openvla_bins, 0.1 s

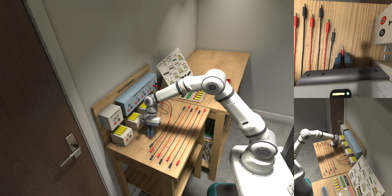R 22 230 1111, -2 96 26, -92 -12 37, 9. Base. Camera 821, -12 -83 -55

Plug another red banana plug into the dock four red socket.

128 121 126 129 134 132 1 128 128 128
